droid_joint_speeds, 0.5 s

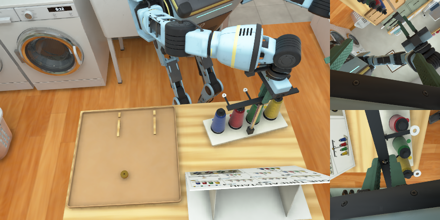R joints 142 9 -104 58 -66 97 149, 600 -78 259, -3 -5 -100, -98 21 2, 17. L joints 116 28 -56 41 134 -105 52, 616 184 317, -27 -89 -38, 50 -46 73, 110. Torso joints 380. Base. Camera 950 -582 1008, -52 21 -83, 46 89 -6

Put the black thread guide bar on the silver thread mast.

[-0.04, 0.01, -0.01, 0.04, -0.02, -0.05, 0.02, 1.00, 0.00, -0.01, 0.00, -0.02, 0.00, -0.01, -0.01, 0.00, 0.000, 0.000, 0.000, 0.000]
